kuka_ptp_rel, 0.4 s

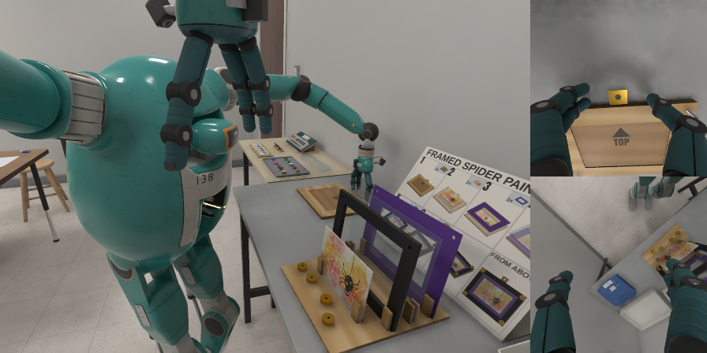R joints 96 81 -47 107 115 -115 -33, 370 -286 1195, 0 0 -100, 0 100 0, 126, tips 0 -75 146, 12 74 147, -12 74 147. L joints 58 82 -80 71 -79 59 -58, 423 566 788, 0 1 -100, 54 -84 -1, 80, tips 0 49 146, 12 -48 147, -12 -48 147. Torso joints 483. Base. Camera 536 -536 1264, -40 84 -37, 90 43 -1

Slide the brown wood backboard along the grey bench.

L: PTP_REL {A1 -1.15, A2 1.30, A3 -0.59, A4 4.55, A5 -1.50, A6 -2.03, A7 3.61}
L: GRIP(80.2)
